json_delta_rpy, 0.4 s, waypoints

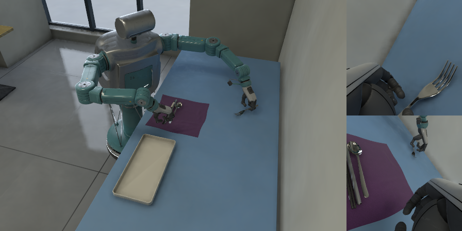R 606 -103 82, 0 0 -100, 38 93 0, 8, tips 18 31 106, 18 63 108, 6 44 74. L 729 404 16, 0 0 -100, -100 5 0, 11, tips 17 -28 106, 18 -65 107, 6 -43 74. Base. Camera 1503 -693 1060, -61 44 -66, 58 81 0

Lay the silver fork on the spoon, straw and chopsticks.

{"right": {"position": {"x": 0.5, "y": 0.6, "z": 0.5}, "rotation": {"roll": 0.0, "pitch": -0.3, "yaw": -0.6}, "thumb": {"thumb_x": 0.8, "thumb_y": 0.6, "thumb_z": -0.3}, "index": {"index_x": -0.4, "index_y": -0.6, "index_z": -0.3}, "middle": {"middle_x": 0.0, "middle_y": 0.1, "middle_z": 0.2}}, "left": {"position": {"x": -0.1, "y": -0.1, "z": -14.8}, "rotation": {"roll": 0.0, "pitch": 0.0, "yaw": -0.3}, "thumb": {"thumb_x": 0.1, "thumb_y": -0.3, "thumb_z": -0.6}, "index": {"index_x": -0.1, "index_y": 0.0, "index_z": 0.0}, "middle": {"middle_x": 0.2, "middle_y": -0.1, "middle_z": -0.3}}, "base": {"forward": -0.3, "left": 0.4, "turn_left": 0.0}}
